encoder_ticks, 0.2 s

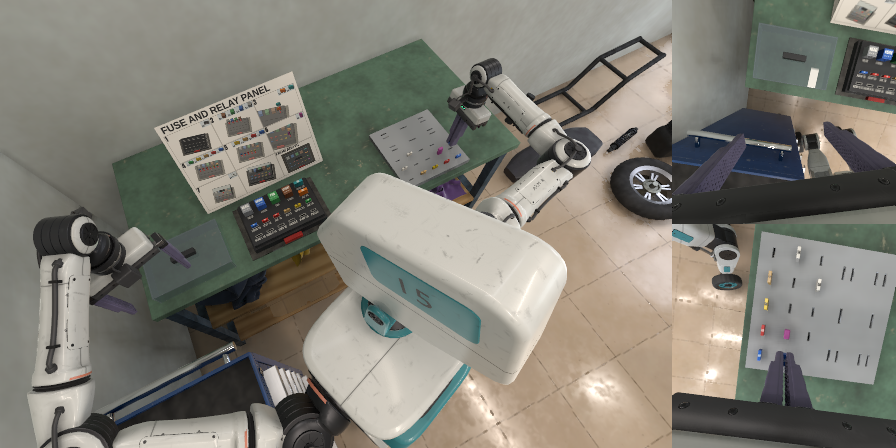R joints 114 101 -108 86 -89 94 -86, 308 -622 901, 4 9 -99, 95 -32 1, 4. L joints 124 47 -100 86 113 -106 40, 468 283 1117, 0 0 -100, 0 -100 0, 128. Torso joints 335. Base. Camera 25 133 1822, 34 -27 -90, -71 -70 -5
3344,3201,814,3023,1033,3115,1067,4,3463,2582,905,3030,3329,838,2509,128,335,0,0,2048

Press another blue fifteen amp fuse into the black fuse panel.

3347,3190,856,3095,1043,3161,1150,0,3463,2582,905,3030,3329,839,2509,128,335,0,0,2048
